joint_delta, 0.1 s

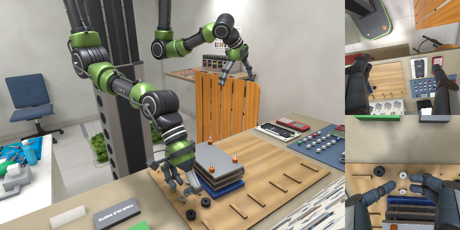R joints -5 3 78 -10 -42 -164, 541 -195 45, 0 0 -100, -99 10 0, 24, tips 0 -21 130, 12 20 131, -12 20 131. L joints 8 -17 127 -33 -86 -129, 371 320 222, 0 0 -100, 44 90 0, 126, tips 0 75 145, 12 -74 147, -12 -74 147. Torso joints 840. Base. Camera 857 -473 429, -71 60 -37, 66 75 -7

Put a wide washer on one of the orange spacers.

R501515435490550513499t500500500i500500500m500500500 B500500500
